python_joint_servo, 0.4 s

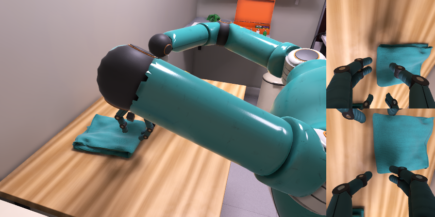R joints 115 63 -73 104 89 -82 59, 554 -119 90, 18 10 -98, 97 15 20, 37, tips 0 -28 145, 12 27 147, -12 27 147. L joints 142 46 -104 99 -77 63 85, 535 4 89, 18 -9 -98, 98 14 17, 38, tips 0 28 146, 12 -27 147, -12 -27 147. Torso joints 336. Base. Camera 213 616 572, 30 -81 -50, -93 -36 2
right.servo_j([2.014, 1.105, -1.271, 1.823, 1.555, -1.426, 1.029])
right.gripper.move(0.037)
right.move_thumb(0.000, -0.028, 0.145)
right.move_index(0.012, 0.027, 0.147)
right.move_middle(-0.012, 0.027, 0.147)
left.servo_j([2.474, 0.804, -1.816, 1.721, -1.339, 1.095, 1.491])
left.gripper.move(0.038)
left.move_thumb(0.000, 0.028, 0.146)
left.move_index(0.012, -0.027, 0.147)
left.move_middle(-0.012, -0.027, 0.147)
torso.move(0.336)
base.move(0.000, 0.000, 0.000)

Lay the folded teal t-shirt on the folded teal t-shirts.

right.servo_j([1.970, 1.085, -1.291, 1.822, 1.502, -1.393, 1.039])
right.gripper.move(0.038)
right.move_index(0.012, 0.027, 0.146)
right.move_middle(-0.012, 0.027, 0.146)
left.servo_j([2.436, 0.781, -1.838, 1.720, -1.385, 1.064, 1.516])
left.move_thumb(0.000, 0.029, 0.146)
left.move_index(0.012, -0.026, 0.146)
left.move_middle(-0.012, -0.026, 0.146)
